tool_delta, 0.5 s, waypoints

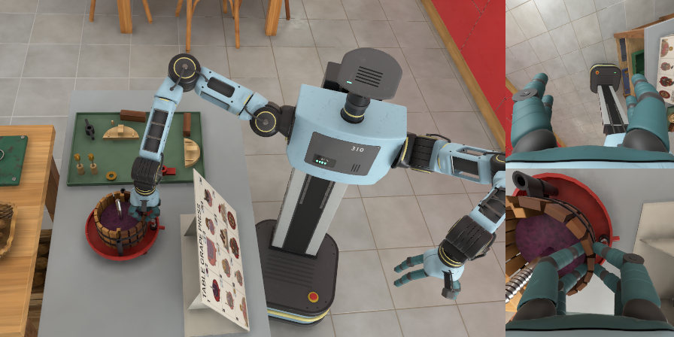R -191 1326 809, -8 100 -1, 99 8 7, 5, tips 19 -11 130, 19 10 130, -19 11 131, -19 -10 131. L 534 1040 490, 0 100 0, -98 0 20, 112, tips 19 66 131, 19 -66 131, -19 -66 131, -19 66 131. Base. Camera 1453, 9 79 60, 99 -11 0

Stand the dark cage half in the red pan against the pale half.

R500500500500500500507t500495500i500505500m500505500r500494500 L500500500500500500500 B500500500
